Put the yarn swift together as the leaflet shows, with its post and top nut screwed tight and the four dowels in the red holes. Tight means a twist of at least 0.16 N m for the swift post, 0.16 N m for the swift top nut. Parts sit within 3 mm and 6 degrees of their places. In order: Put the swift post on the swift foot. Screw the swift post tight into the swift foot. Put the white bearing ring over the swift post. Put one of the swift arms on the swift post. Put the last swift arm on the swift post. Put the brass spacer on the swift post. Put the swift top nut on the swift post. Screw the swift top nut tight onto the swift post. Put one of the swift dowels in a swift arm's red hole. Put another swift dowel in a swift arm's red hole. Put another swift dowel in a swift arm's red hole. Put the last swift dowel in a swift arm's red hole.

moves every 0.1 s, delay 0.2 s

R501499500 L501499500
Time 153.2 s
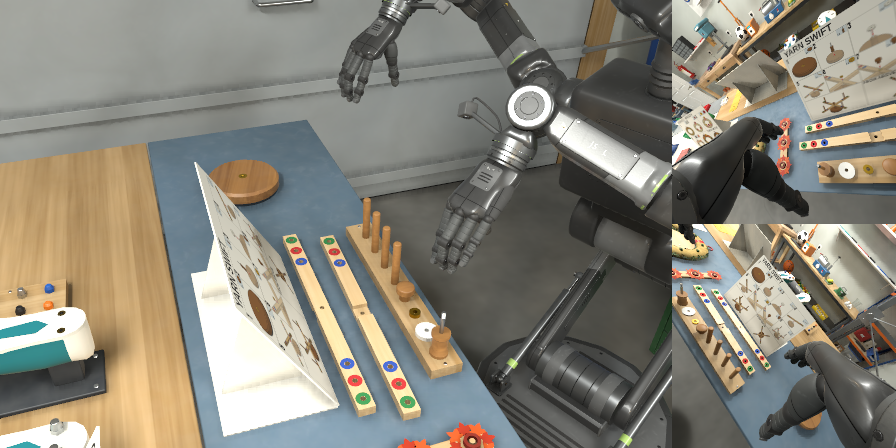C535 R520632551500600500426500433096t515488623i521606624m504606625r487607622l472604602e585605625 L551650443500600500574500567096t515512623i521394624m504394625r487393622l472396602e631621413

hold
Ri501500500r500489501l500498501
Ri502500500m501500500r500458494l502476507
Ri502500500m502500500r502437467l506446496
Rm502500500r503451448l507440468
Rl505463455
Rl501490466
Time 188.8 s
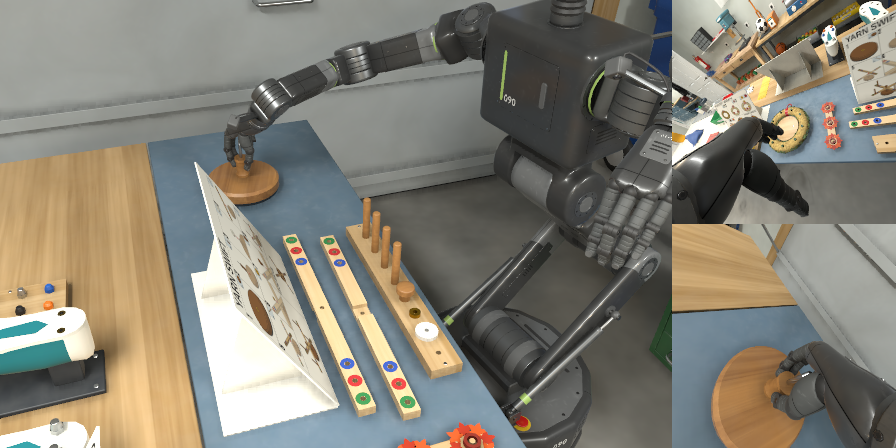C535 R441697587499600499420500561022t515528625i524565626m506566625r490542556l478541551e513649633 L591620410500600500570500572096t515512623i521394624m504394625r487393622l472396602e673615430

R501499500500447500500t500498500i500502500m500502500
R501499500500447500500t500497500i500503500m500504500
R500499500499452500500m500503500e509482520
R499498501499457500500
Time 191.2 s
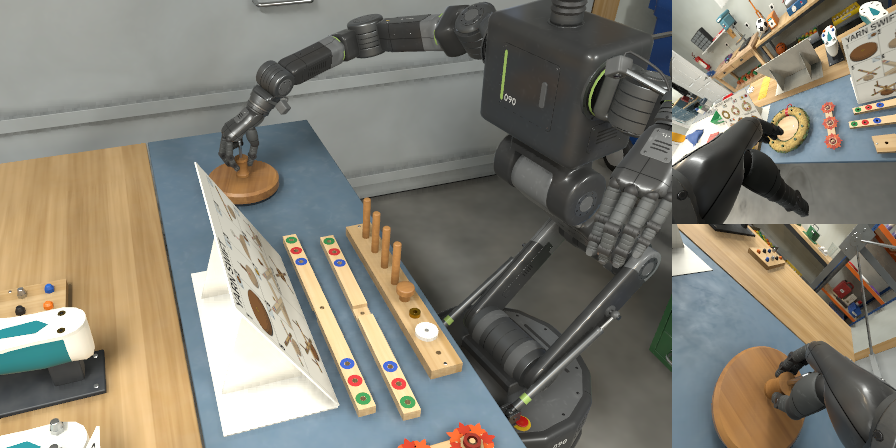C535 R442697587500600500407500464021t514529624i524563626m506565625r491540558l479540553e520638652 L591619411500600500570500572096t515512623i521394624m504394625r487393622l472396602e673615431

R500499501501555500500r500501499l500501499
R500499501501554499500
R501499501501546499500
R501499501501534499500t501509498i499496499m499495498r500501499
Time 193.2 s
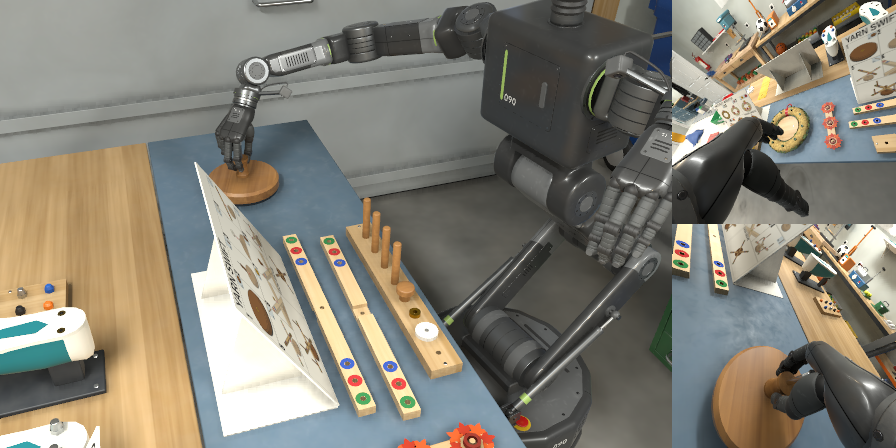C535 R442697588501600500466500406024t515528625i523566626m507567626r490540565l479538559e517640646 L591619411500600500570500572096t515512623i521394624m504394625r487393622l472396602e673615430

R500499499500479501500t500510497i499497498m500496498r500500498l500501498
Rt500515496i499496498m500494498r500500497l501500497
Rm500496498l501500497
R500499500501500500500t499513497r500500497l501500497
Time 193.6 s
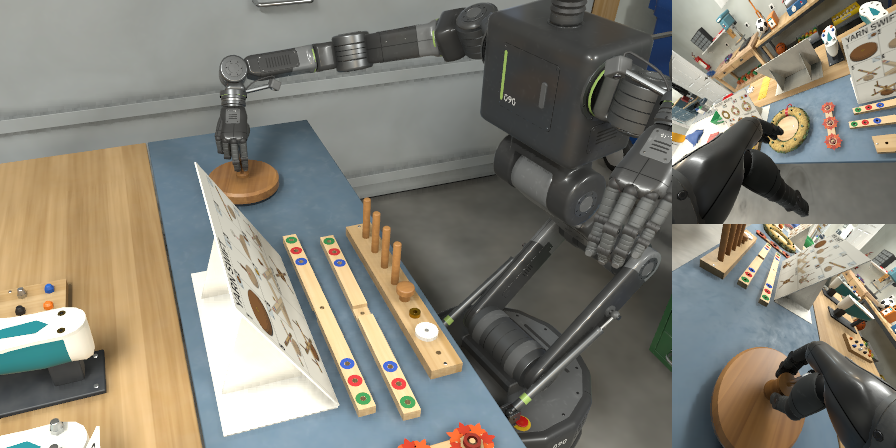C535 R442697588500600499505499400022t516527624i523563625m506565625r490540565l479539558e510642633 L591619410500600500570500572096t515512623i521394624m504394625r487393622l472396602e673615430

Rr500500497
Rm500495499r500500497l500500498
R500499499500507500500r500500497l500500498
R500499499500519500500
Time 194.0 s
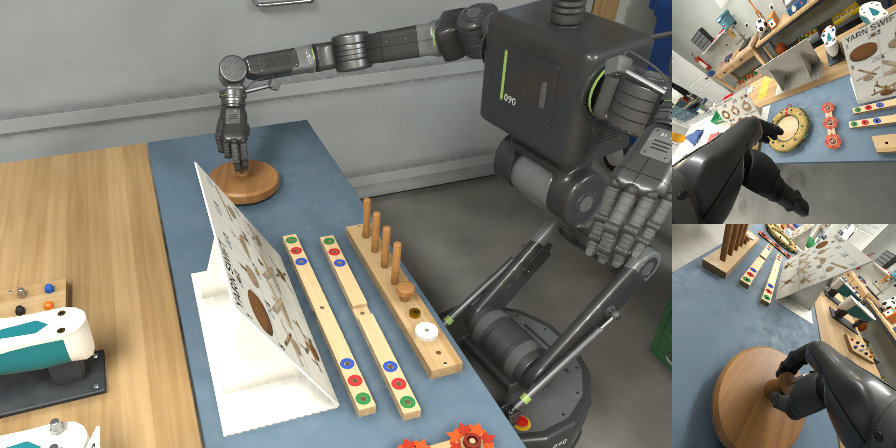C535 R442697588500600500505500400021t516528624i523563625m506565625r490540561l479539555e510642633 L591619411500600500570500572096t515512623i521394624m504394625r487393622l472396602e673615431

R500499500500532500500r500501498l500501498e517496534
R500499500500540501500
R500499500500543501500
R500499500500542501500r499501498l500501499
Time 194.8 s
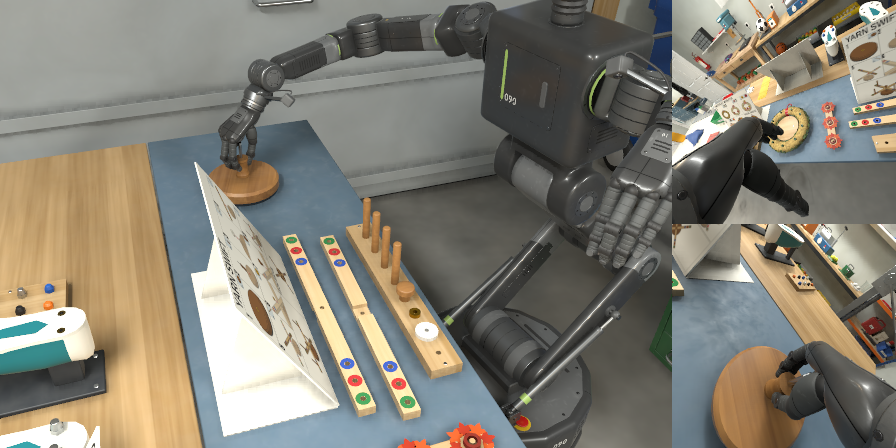C535 R442697587500600500425500434021t514528624i524563625m507566625r490542556l478541551e520638651 L591619411500600500570500572096t515512623i521394624m504394625r487393622l472396602e674615431

R499499501500546500500
R499499501500550500500
R499499501501554500500
R500499501501555500500
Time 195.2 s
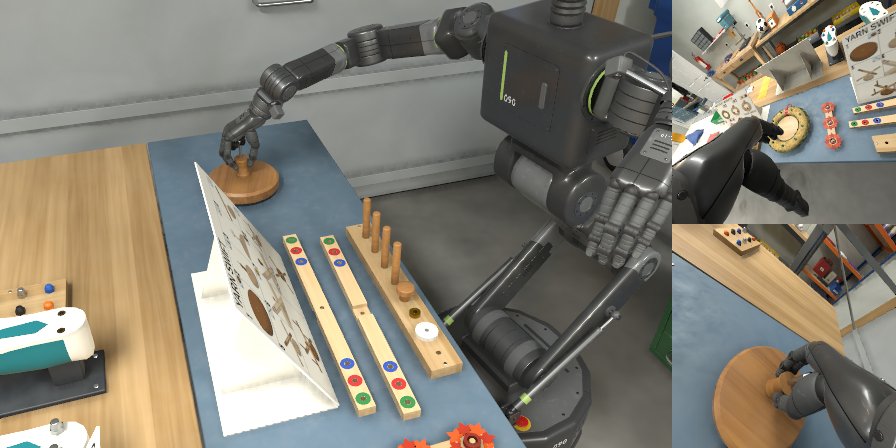C535 R442697587500600499401500489021t514529624i524564625m506566626r490543556l478542551e521644650 L591619411500600500570500572096t515512623i521394624m504394625r487393622l472396602e673616430

R500499501501549500500
R500499502500541500500t502511497e486507465
R501499502500518500500t501505499i500498500m500497499
R501499502501492500500t499500500i500501500m500501500
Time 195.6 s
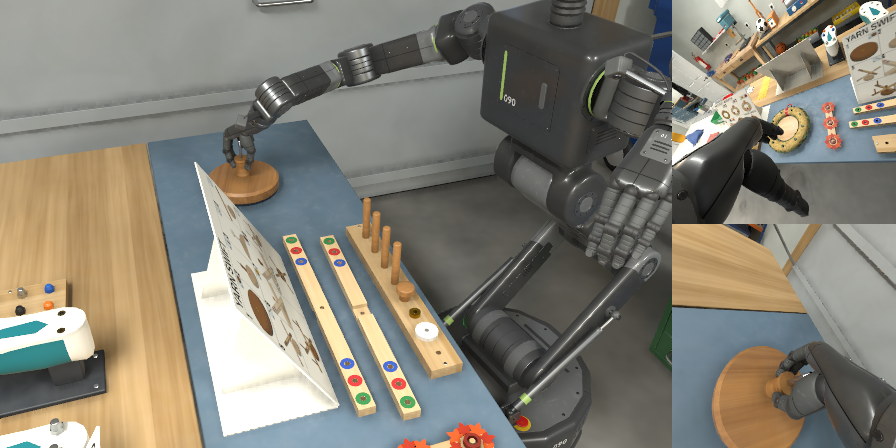C535 R441697587500600500418500558021t515529624i524564625m506566626r490543556l478542551e515651635 L591620410500600500570500572096t515512623i521394624m504394625r487393622l472396602e673615430

R501499502501468499500t499499500
R501499501500454499500t499499500i500502500m500502500
R501499500499447500500t499499500i500502500m500503500
R501500500499445500500t500497500i500503500m500504500e515479536
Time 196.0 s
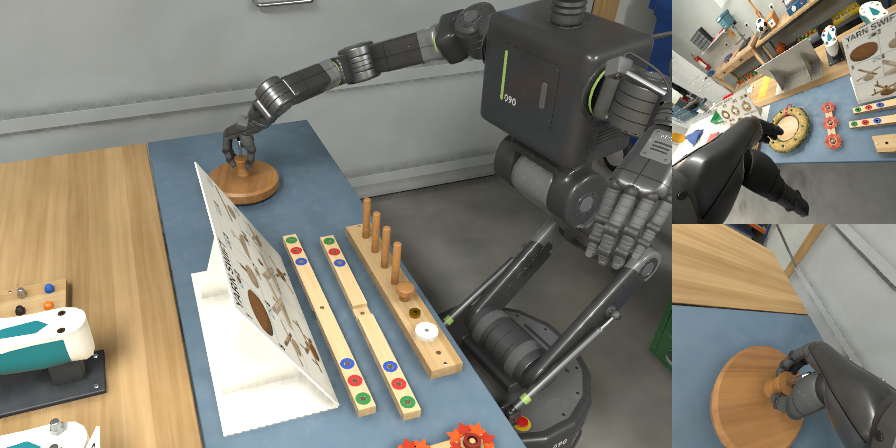C535 R441697588500600501409500542024t515527625i524566625m506567626r490543556l478542551e515650636 L591620410500600500570500572096t515512623i521394624m504394625r487393622l472396602e673615430

R501499500499449500500
R500498500499454501500m500501500r500499502l500499501e506482517
R500498500499458501500i500501500r500496504l500499503
R500498500499460500500r500499505l500499503
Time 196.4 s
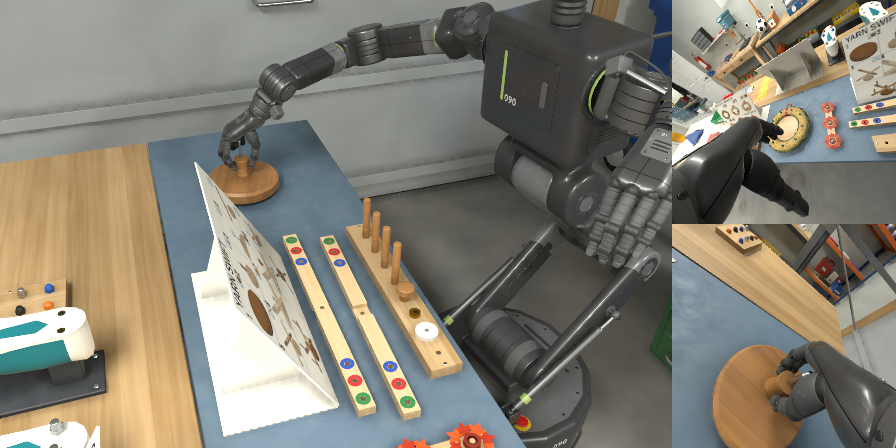C535 R442697588501600501404501471030t515524625i524569625m506571626r490543556l478542551e520643649 L591619411500600500570500572096t515512623i521394624m504394625r487393622l472396602e673615430

R500499499499460500500i500501500r500499503l501499506
R499499499498460500500t500505500i500497500m501496500r500500507l501498506
R499499500499459500500t500506500i500495500m501495500
R500499500499456500500t500506500m500494500r500500504
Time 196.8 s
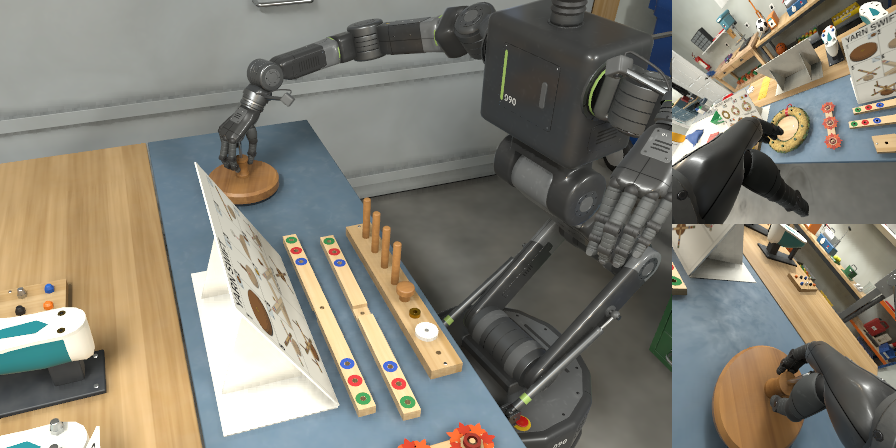C535 R442697588500600501436501423031t515524625i524569625m506570626r490541561l478540556e520641650 L591619411500600500570500572096t515512623i521394624m504394625r487393622l472396602e673615430

R500499499499458500500t500501500i500495500m500494500
R500500499500464500500i500495500m500499499
R500500499501485501500i500495500m500500499
R501499500501511501500t500507498i499499499m500497499
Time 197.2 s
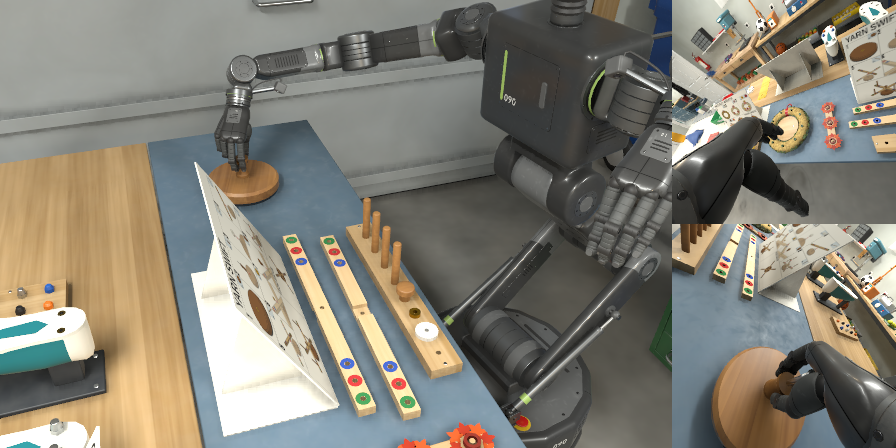C535 R442697588501600499490499401023t515526625i524564626m506565626r490540566l479539560e514644639 L591619411500600500570500572096t515512623i521394624m504394625r487393622l472396602e673615430

R501499502501531500500t500514497i499499499m500494499r500500498l500501498
R500499502500541500500t501514497i499498499r500500497l501500497e519493536
R500499501499543501500i499496499m499494498r500500497l501501497
R500499500499541501500t502512497m499493497r500500497l501501497
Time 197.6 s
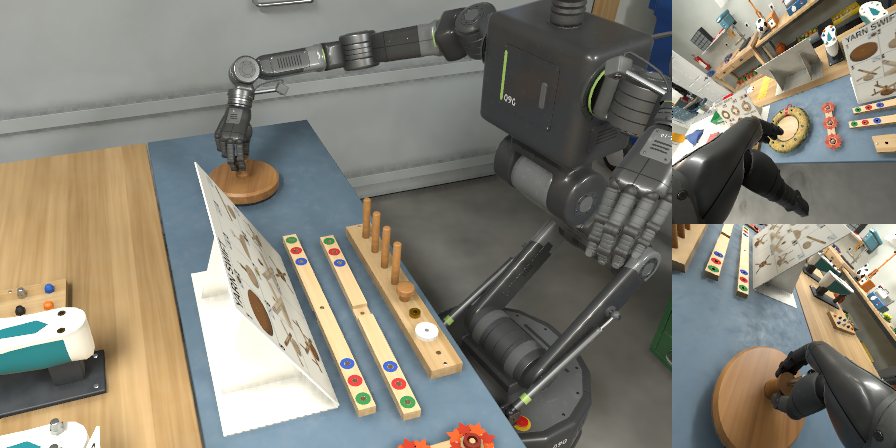C535 R442697588501600501470501405021t514528625i524563625m507565626r490540565l479539558e515644641 L591619411500600500570500572096t515512623i521394624m504394625r487393622l472396602e673615430

R500499499500539500500t502513497i499494498m499492497r500500497
R500499500500539500500t502513496m500491497r500500497l500500498
R500499500500540500500t502514496i499494498r500500497l500500498
R500499500499541500500l500500498
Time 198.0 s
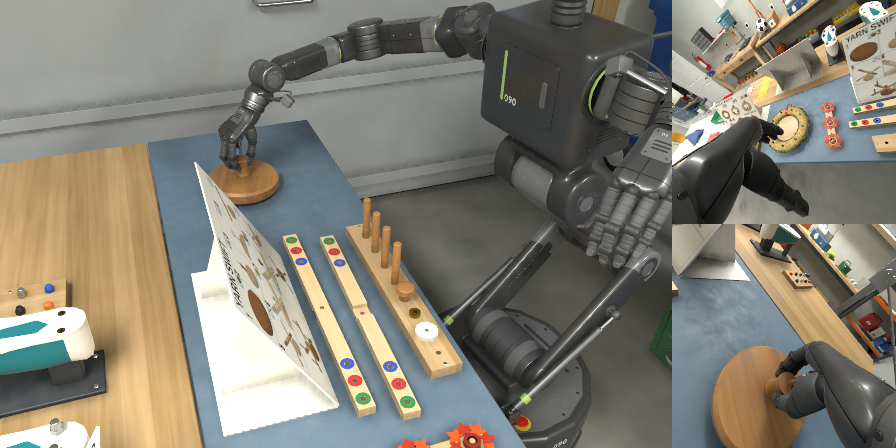C535 R442697587500600501422500437021t515528625i524563625m506565626r490540561l479540555e520640651 L591619411500600500570500572096t515512623i521394624m504394625r487393622l472396602e673615430

R500499500500545500500r500501497l500501498
R500499500500550500500
R500499500500554500500
R500499501500555500500r499501499l500501499
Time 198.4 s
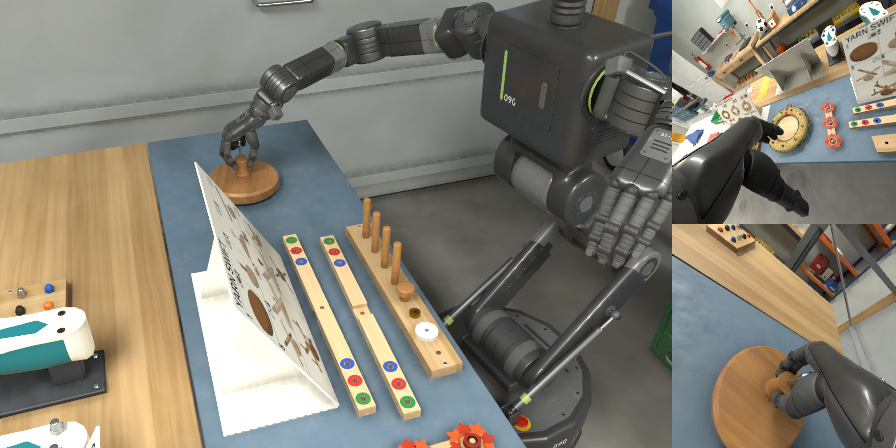C535 R442697587500600500400500492021t515529625i524564625m506565626r490541558l479541552e520642650 L591619411500600500570500572096t515512623i521394624m504394625r487393622l472396602e673615430

R500499501501549499500
R501499501501538499500t501511497i499494499m500492497
R501499500500513499500t500505499i500498500m500497499
R501499500500486499500t499500500i500501500m500501500r501499500l500499501
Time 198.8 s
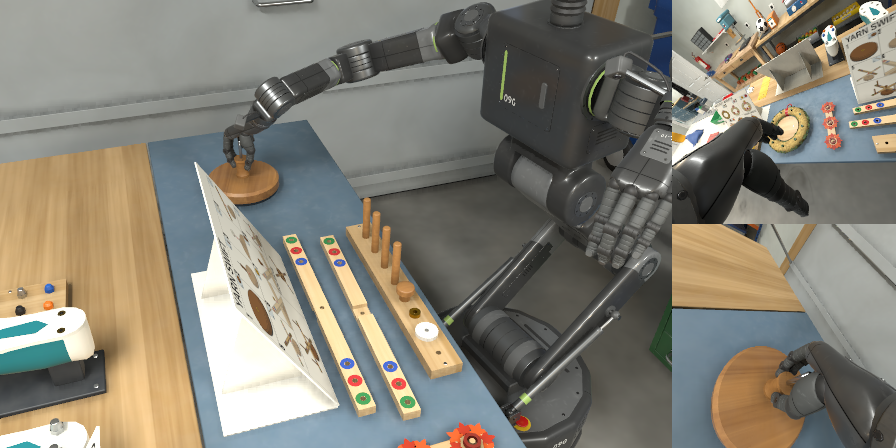C535 R441697588499600500420500560021t516528625i524564625m506565626r490542557l478542551e514649636 L591620410500600500570500572096t515512623i521394624m504394625r487393622l472396602e673615430

R501499501500465500500t500499500m500501500
R501499501500453500500t500499500i500502500m500502500
R502500501500447500500t500498500i500502500m500502500e516480539
R501500500500445500500t500496500i500504500m500505500r500500501
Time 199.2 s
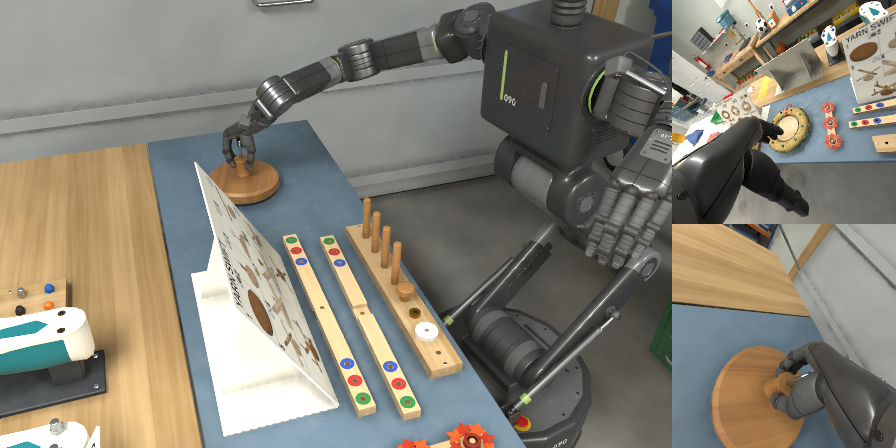C535 R441697588500600500408500539024t516527625i524565626m506566626r491541557l478541552e515649637 L591619410500600500570500572096t515512623i521394624m504394625r487393622l472396602e673615430

R501499500499449500500i500504500r500499504l500500502
R500498500499455500500t499498500i500502500m500502500l500499503e505484514
R499499501499460500500r499500506
R499499501499461500500m500499499l501498503
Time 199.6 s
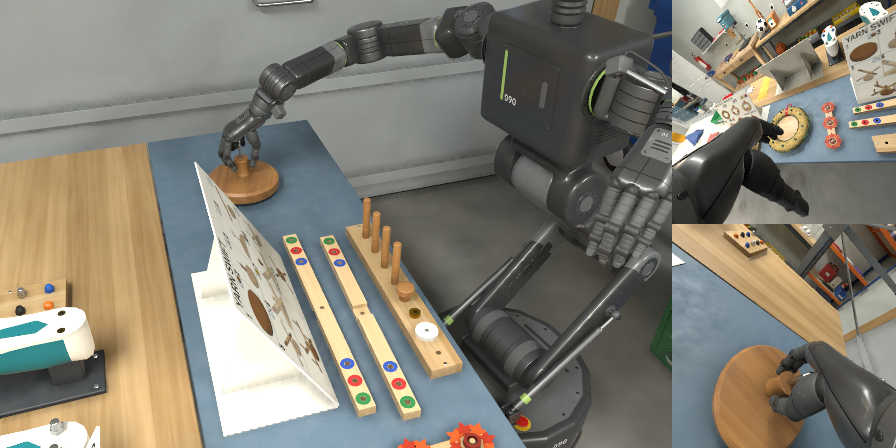C535 R442697587500600501406501467032t516523625i524570626m506571626r491540559l478541553e520642650 L591619411500600500570500572096t515512623i521394624m504394625r487393622l472396602e673615431

R499499500499461500500l501499503
R499498500499461500500t500507500i500494500m500494500r500500503l501500504
R500500500499458500500m500495500
R500500500499456500500t500507500i500494500m500495500
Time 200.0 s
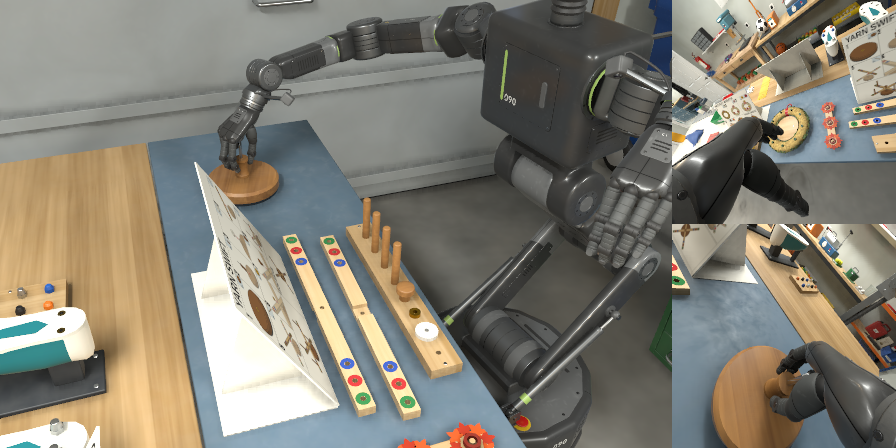C535 R442697588500600500438501422032t515523625i524569626m506570625r490540564l479539557e520640650 L591619411500600500570500572096t515512623i521394624m504394625r487393622l472396602e673615431

R500499499500458500500t500502499i499498499m500499499
R500499499500466500500t500507498i499497499m500497499r500500499l500500499
R500499499500490500500t500512496i499495498m500495498r500500497l500500497
R500499500500515501500t500515496i499495499
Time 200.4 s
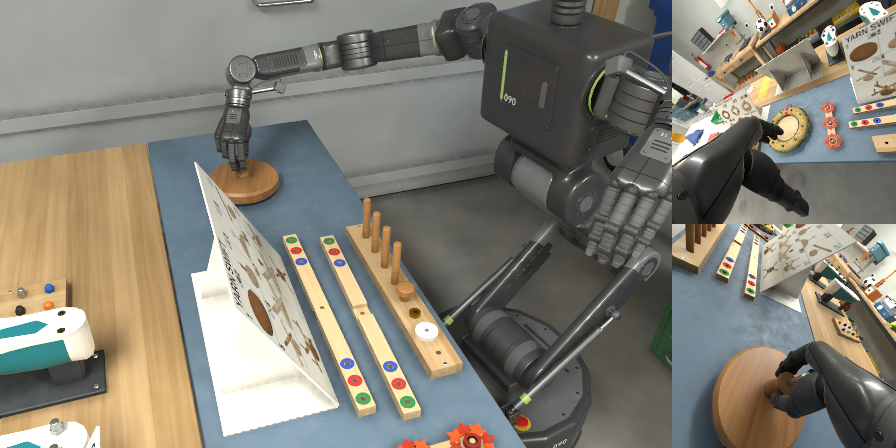C535 R442697588501600500492500400023t516527625i524564625m506566625r490540566l479539559e513643639 L591619411500600500570500572096t515512623i521394624m504394625r487393622l472396602e673615431

R500499501501534501500t499515496r500500497l501500497
R500499501501542500500r500500497
R500499500500543500500m499495498r500500497l501501498e516488530
R500499500500540501500r500500497l500501498
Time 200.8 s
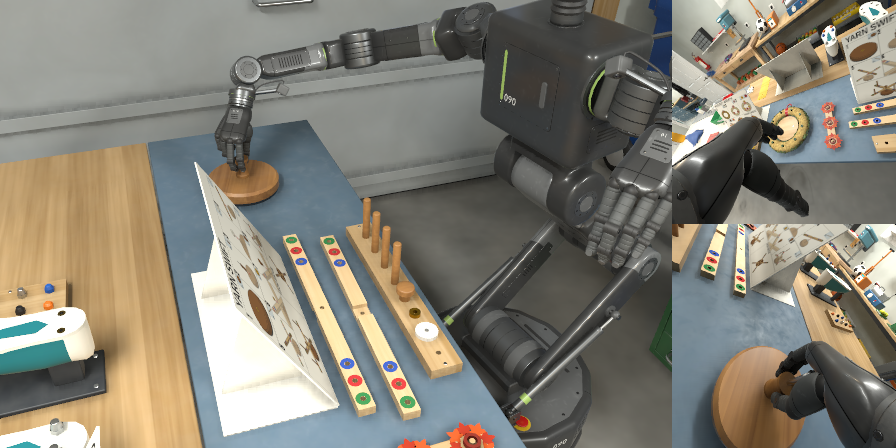C535 R442697588500600500467500406021t515528625i524564625m507566625r490540563l479539556e515643642 L591619411500600500570500572096t515512623i521394624m504394625r487393622l472396602e673615430

R500499500500538501500r500500497l500500498
R500499500499538500500m500494498l500500498
R500499500499539500500r500501497l500501498
R499499500500541500500
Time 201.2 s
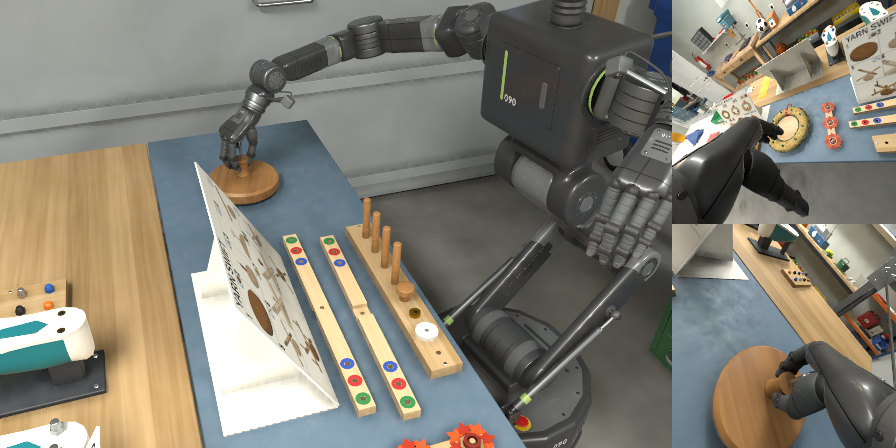C535 R442697587500600500422500438021t514529624i523564625m506566625r490540559l479540553e520639651 L591619410500600500570500572096t515512623i521394624m504394625r487393622l472396602e673615430

R499499501500546499500
R499499501500551500500
R499499501501553500500t502512497i500494498r500501499l500501499
R500499501501554500500t501511497i500495498
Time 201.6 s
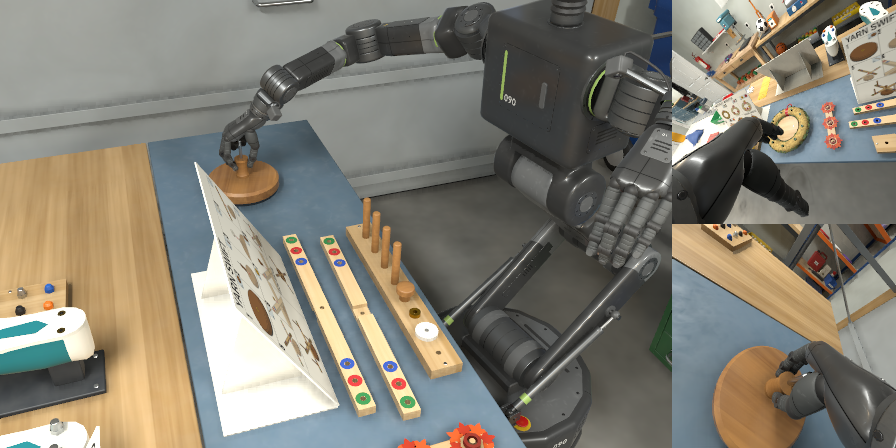C535 R442697587500600499400500495021t514529624i524564626m506566625r490541557l479541552e519641649 L591619410500600500570500572096t515512623i521394624m504394625r487393622l472396602e673615430

R500499501501547500500t501509498i499496499m500495499r499502499
R501499501501537500500
R501499501500522500500
Ri499496499
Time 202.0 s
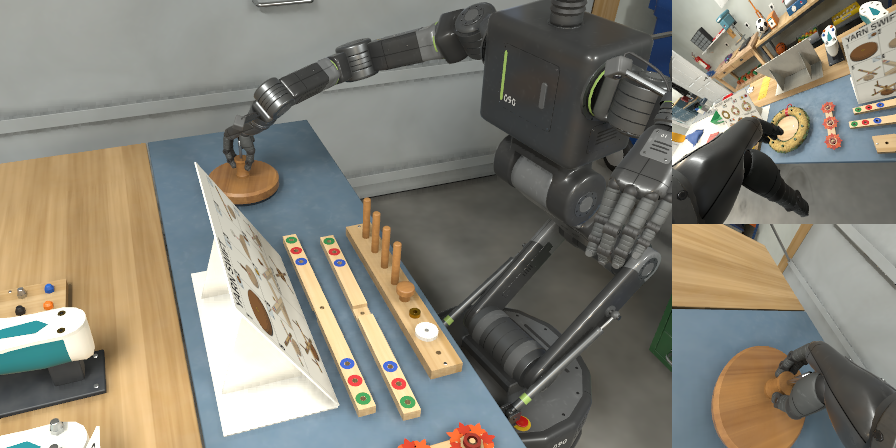C535 R441697587499600500421500561021t514529625i524564625m506566625r490542556l478542551e513648635 L591620410500600500570500572096t515512623i521394624m504394625r487393622l472396602e673615430

hold
Rt501511497i499495498
Rt501512496i499494498m500494497
R501499501500494499500t501507498i499497499m500496498
R501499501500482499500t500501500i500500501m500499500
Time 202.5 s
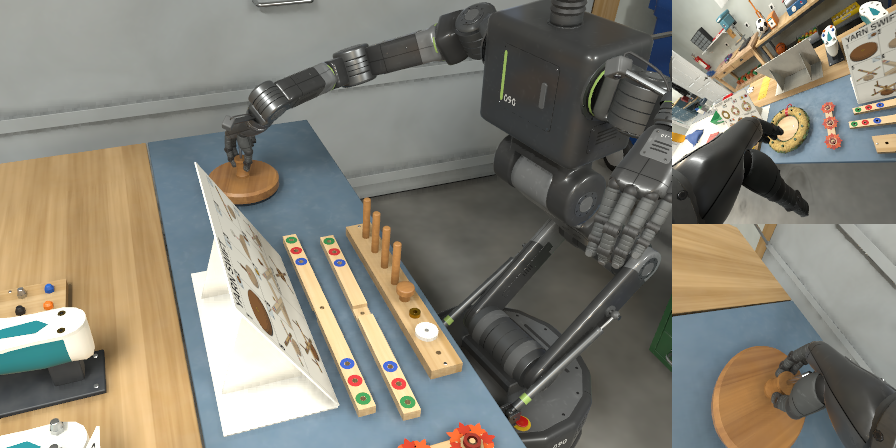C535 R441697587499600500429500571021t515529625i524564625m506566626r490543556l478542551e512650630 L591620410500600500570500572096t515512623i521394624m504394625r487393622l472396602e673615430

R501499501500468500500t500499500i500501500m500501500
R501499501500455500500t499498500i500502500m500502500
R501499501500448500500t499498500i500502500m500503500e516481540
R501499500499446500500t499498500i500503500m500503500
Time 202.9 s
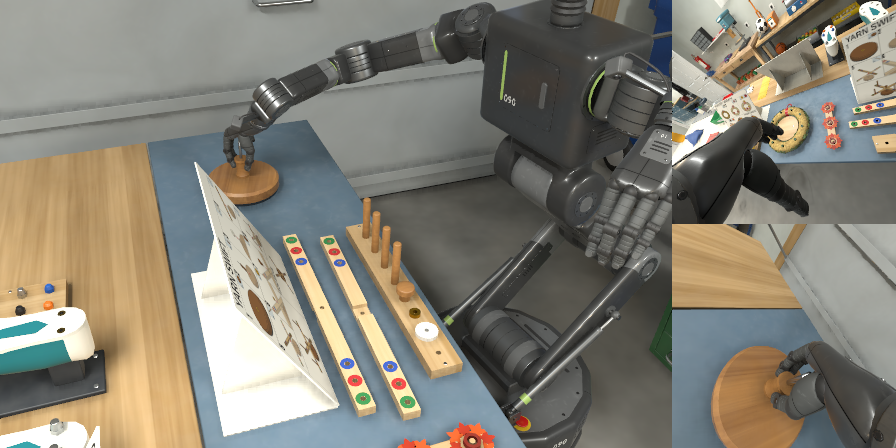C535 R441697587500600500415500553023t516527625i524565626m507566626r490543556l478542551e514648636 L591620410500600500570500572096t515512623i521394624m504394625r487393622l472396602e673615430

R501499499499448500500t500496500i500503500m500503500
R500499499499452500500t500497500i500503500r500500501l500500501e509485518
R500499500499458500500r500498504l500498504
R499498501498461500500r500499503l500499503
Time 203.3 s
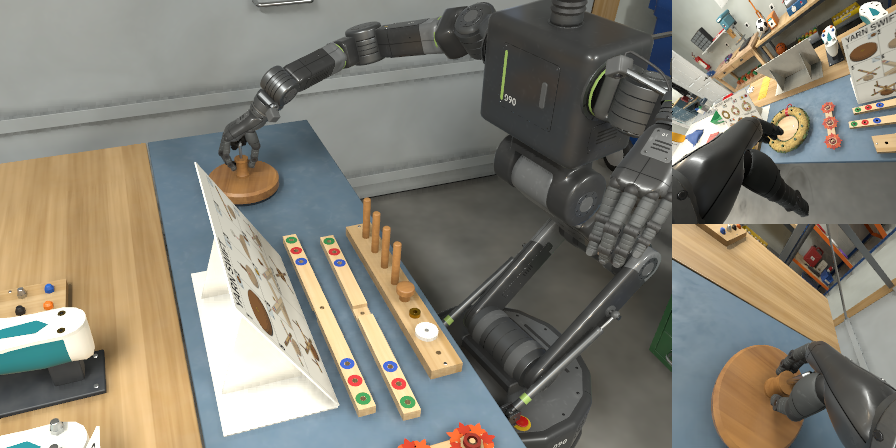C535 R442697588501600501402501481030t515525625i524569626m507570625r490543556l478542551e520642649 L591619411500600500570500572096t515512623i521394624m504394625r487393622l472396602e673615430

R499499500498461500500m500499500r500498506l500499504
R499499500499462501500t500503500i500497500m500498500r500499507l501498506
R500499500500460501500t500506500i500493500m500495500
R500499500500458500500m500495500l501499503
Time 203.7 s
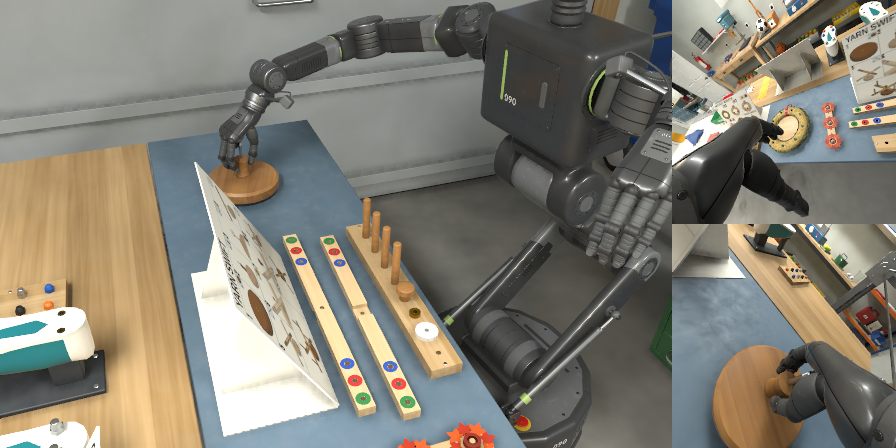C535 R442697588501600500428501430033t515523625i524570626m507571625r490541560l478541554e520639651 L591619411500600500570500572096t515512623i521394624m504394625r487393622l472396602e673615431

R500499499499457500500t500505500i500493500m500495500
R500500499499461500500t500500499i499498500m500495500
R500499500500477500500t500504499i499497499m500499499
R500499500501503500500t500510497i499496498m500498498r500500498l500501499
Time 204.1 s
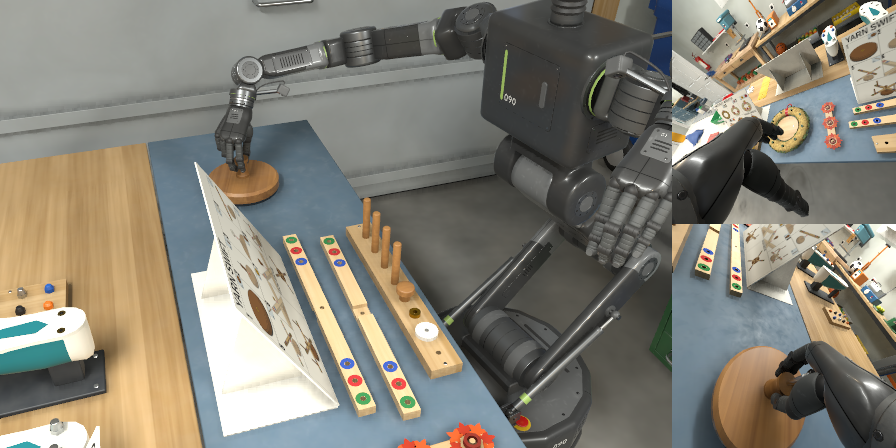C535 R442697588500600500478500402023t515527625i524564626m507566626r490540566l479539559e514643641 L591619411500600500570500572096t515512623i521394624m504394625r487393622l472396602e673615431

R500499501501526500500t500515496i499494498m500497498r500500497l501500497e514496528
R501499501500538501500t501515496l501500497
R500499501500543501500m499496499r500500497l501501497
R500499500500542500500t502513497r500500497l501501497
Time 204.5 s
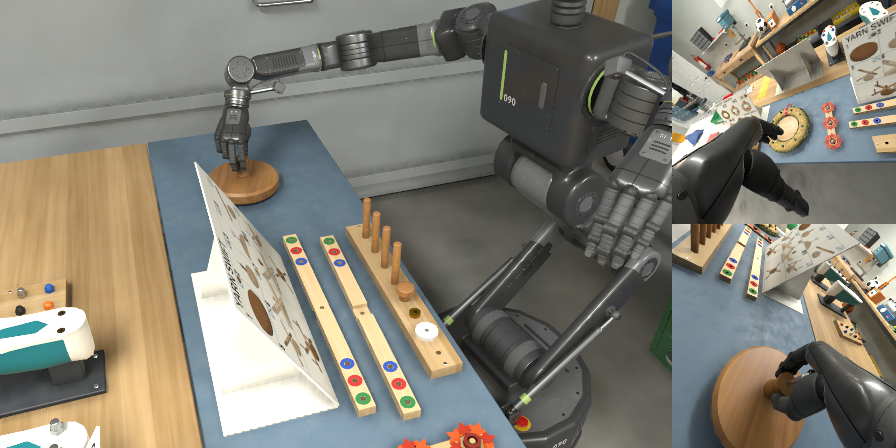C535 R442697588501600500482500402022t515527624i524563625m507565625r490540564l479539558e514643640 L591620410500600500570500572096t515512623i521394624m504394625r487393622l472396602e673615430

R500499500499539500500i499493498m500495498
R500499499499538500500r500501497l500500498
R501499499500539500500e505507503
R500499500500540500500r500501497l500500498
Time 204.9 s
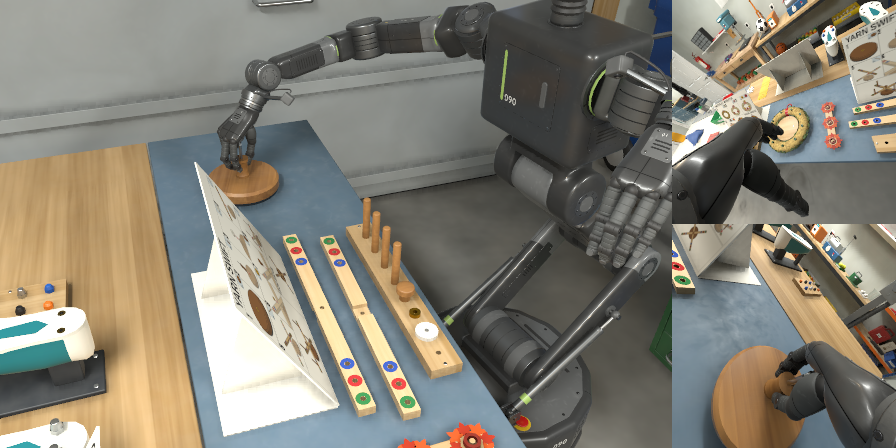C535 R442697588500600500430500428021t514528624i524563626m506565625r490540561l479540554e520639651 L591619411500600500570500572096t515512623i521394624m504394625r487393622l472396602e673615431

R500499500500544500500
R500499500500550499500
R500499500500554499500t503512497m499494498r500501498l500501499
R500499501501554500500
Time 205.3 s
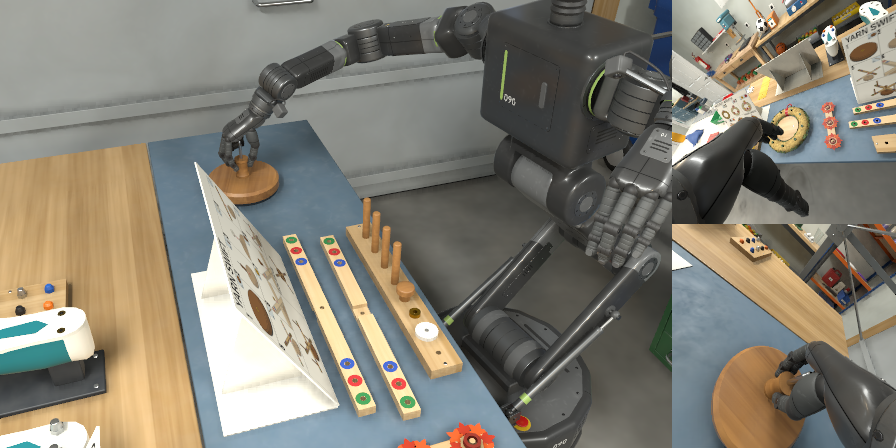C535 R442697587500600500403500478021t514529624i524563626m507566625r490541558l479540552e520642650 L591619411500600500570500572096t515512623i521394624m504394625r487393622l472396602e673615430

R500499501501550500500
R501499501501542499500e485509463
Rt501506499i499496499m500497499
R501499500501495499500t499500500i500499500m500501500
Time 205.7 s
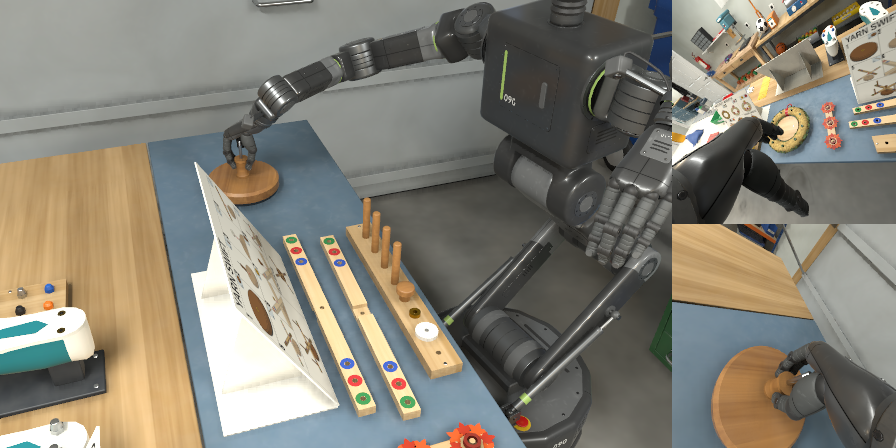C535 R441697587499600499413499550021t514528624i524563626m506565625r490542556l478541551e515650637 L591619410500600500570500572096t515512623i521394624m504394625r487393622l472396602e673615430

R501499500500470500500t500499500i500501500
R501499501500455500500t500499500i500502500m500502500
R502499501500448500500t500498500i500502500m500502500
R501499500500445499500t500497500i500503500m500503500
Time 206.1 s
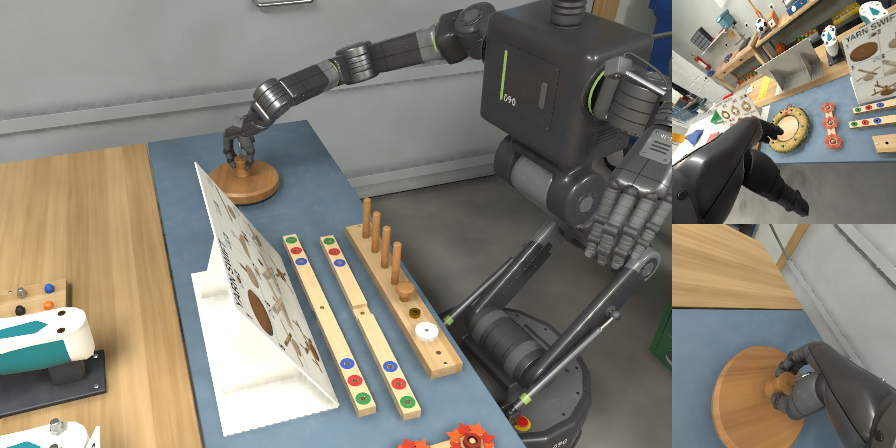C535 R441697587500600500414500551023t515527624i524564626m506567625r490542556l478541551e514649636 L591620410500600500570500572096t515512623i521394624m504394625r487393622l472396602e673615430

R501499500499448500500i500503500m500502500e511480527
R500499501499454500500i500503500r500500501l500500501
R500499501499458500500i500503500r500500503l500500503
R499499500499460500500r500499503l500499503
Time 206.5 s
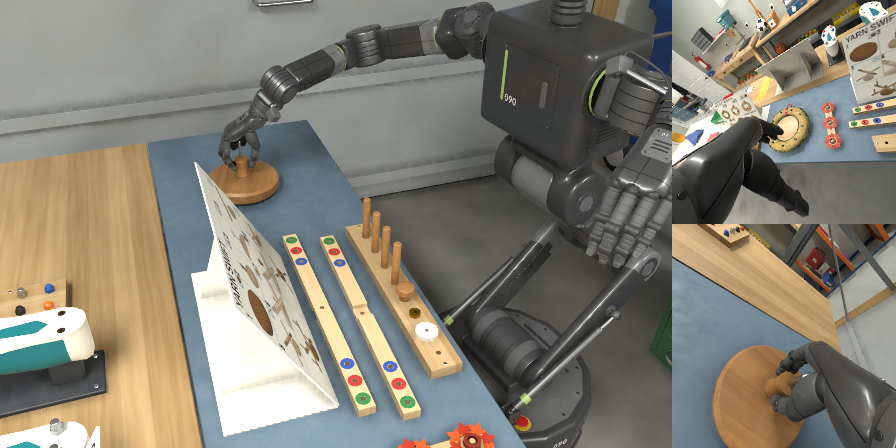C535 R442697587500600501402501480029t514524624i524568626m506569625r490542556l478541551e520642649 L591619411500600500570500572096t515512623i521394624m504394625r487393622l472396602e673615431

R499499501499461500500i499501499r500498506l501498505
R499499500499461500500t501504500i499495499m500498500r500499507l501498506
R500499500499459500500t501506500i500494500m500496500
R500499500499456500500i500496500m500496500r500500503
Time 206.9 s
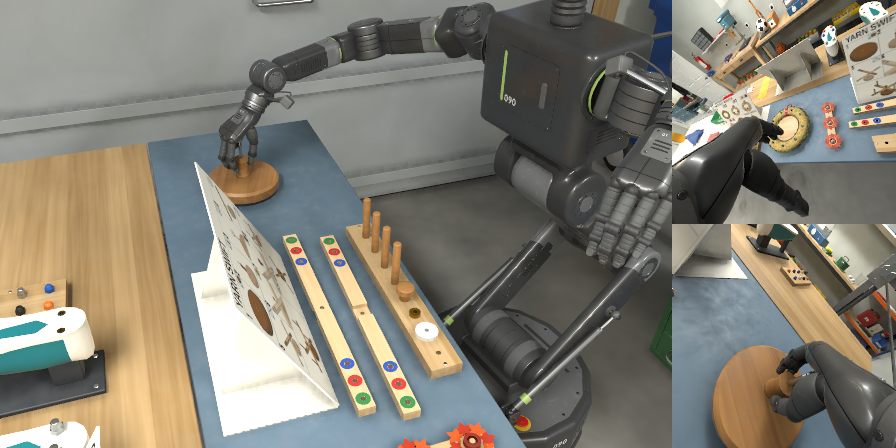C535 R442697588501600501430501429031t514524624i524570626m506569625r490541560l478540555e520640650 L591619411500600500570500572096t515512623i521394624m504394625r487393622l472396602e673616430

R500500500499458500500t500500499i500495500m500496500
R500500499500462500500t500501500i500499500m501500500
R500499499500482500500t500507498i499498499m500499499r500500499l500501499e490496481
R501499500500508500500t500513497i499496498m500497498r500500497l500500498
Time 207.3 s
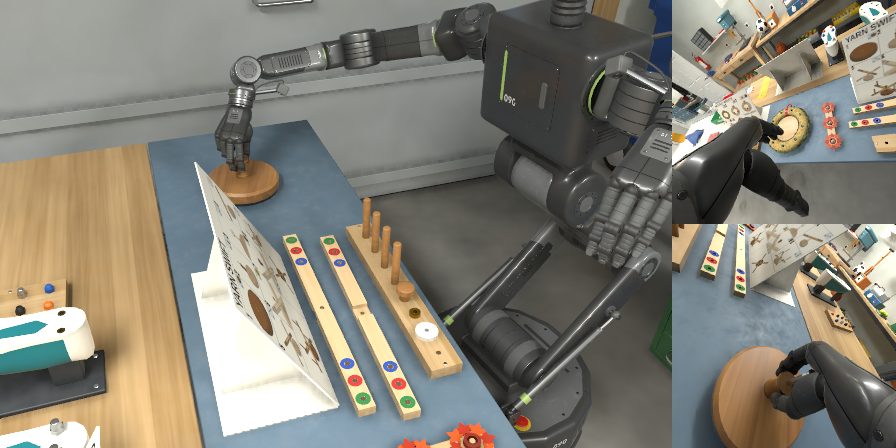C535 R442697588500600500482500402023t516527625i524565625m506566625r490540566l479539560e514644640 L591619411500600500570500572096t515512623i521394624m504394625r487393622l472396602e673616430

R500499501501530501500t500515496i499495498m500495498l501500497
R501499500501540500500t501513497r500500497l501501497
R500499500500543500500r500500497l501501497
R500499500499541501500t503512497r500500497
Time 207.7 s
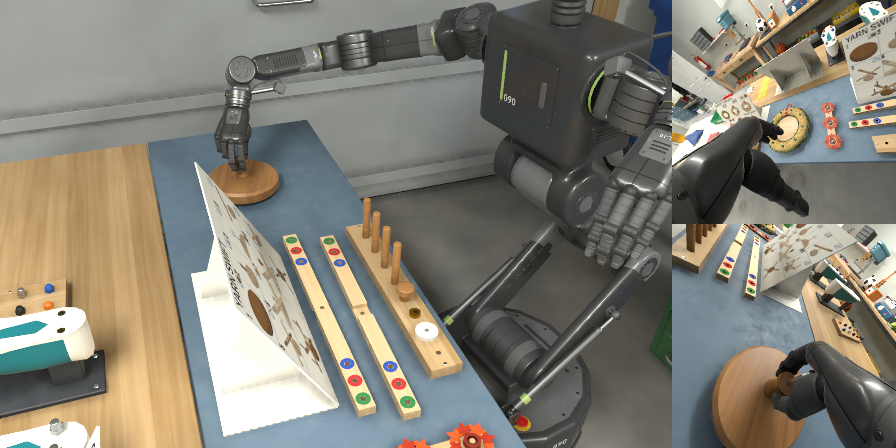C535 R442697588500600500479500402022t514528624i524564625m506565624r490540564l479539558e514643641 L591619410500600500570500572096t515512623i521394624m504394625r487393622l472396602e673615430

R500499500499538501500r500500497l500500498
R500499499500538500500r500500497l500500498
R501499499500538499500
R500499499500539500500i499494499r500501498l500501498
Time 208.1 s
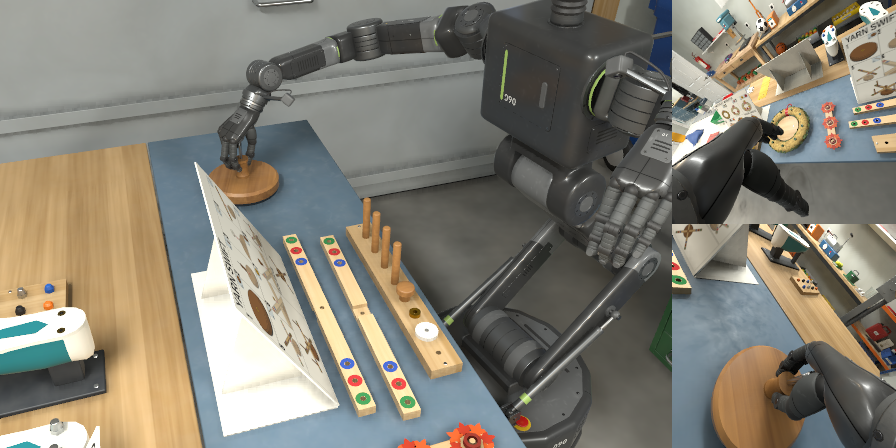C535 R442697588500600500429500430021t514528624i524564625m506565624r490540560l479540554e520640651 L591619411500600500570500572096t515512623i521394624m504394625r487393622l472396602e673615431

R500499500500542500500
R500499500500549500500
R500500501500553500500t503511497m499494498r499501499l500501499
R500500501501555500500
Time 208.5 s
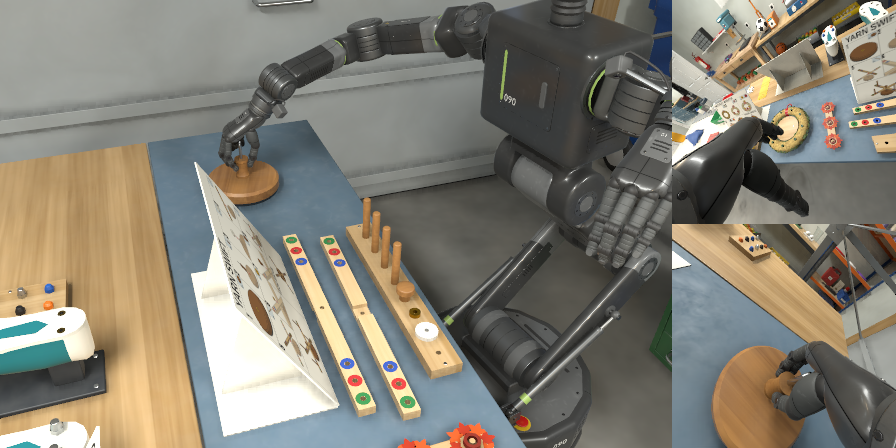C535 R442697587500600500402500479021t514529624i524564625m506566625r491541557l479541552e520641650 L591619411500600500570500572096t515512623i521394624m504394625r487393622l472396602e673615430

R500499501501551499500
R500499501501542499500m500494498r500502499
Rt501505499i499497499m500497499r500501500
R501499501501495499500t499500500i500501500m500501500r500499500
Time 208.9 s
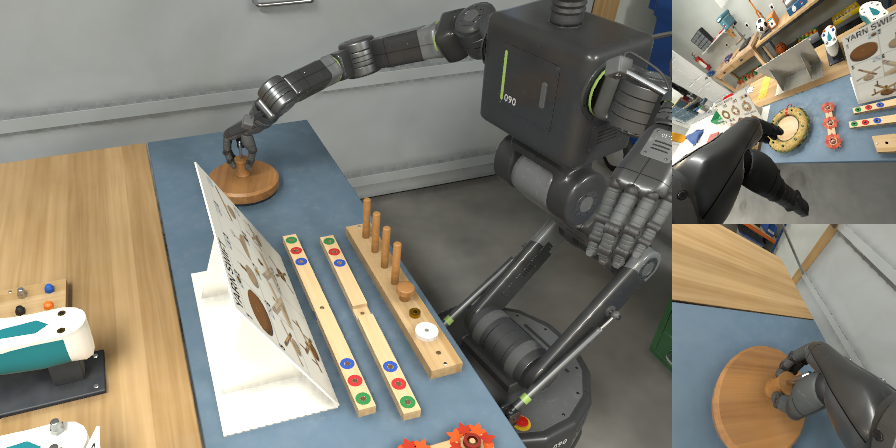C535 R441697587499600499413500550021t515529624i524564625m506566625r490542556l478542551e514648637 L591620410500600500570500572096t515512623i521394624m504394625r487393622l472396602e673615430

R501500501500470499500t500499500e508489527
R501500501500455500500t500499500i500502500m500502500
R502499501500448500500t500498500i500502500m500502500
R501499501499446500500t500498500i500503500m500503500
